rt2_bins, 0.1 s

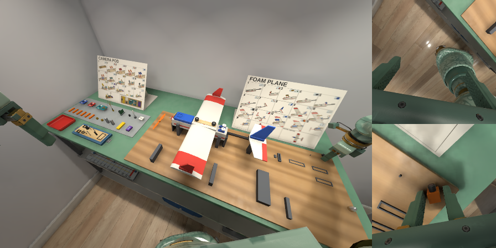R 350 -717 29, 1 0 -100, 31 -95 1, 31. L 365 341 330, 0 0 -100, 0 -100 0, 110. Base. Head -8 46. Camera 150 -11 563, 69 -10 -72, -14 -99 0

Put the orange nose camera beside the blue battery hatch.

0 128 128 128 128 128 128 255 128 128 128 128 128 128 0 128 128 128 128 128
